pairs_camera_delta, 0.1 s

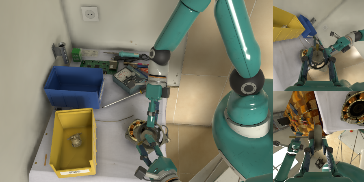R 55 107 916, -10 99 11, 36 -7 93, 23. L 28 169 838, -41 -59 69, 57 -76 -31, 34. Camera 973, -1 -66 -75

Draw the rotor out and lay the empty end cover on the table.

R: position x=+1 y=-1 z=-1 rotation rx=-0.4 ry=-0.1 rz=+0.1 grip=-22 | L: position x=-6 y=-6 z=+8 rotation rx=+0.5 ry=+0.3 rz=-0.4
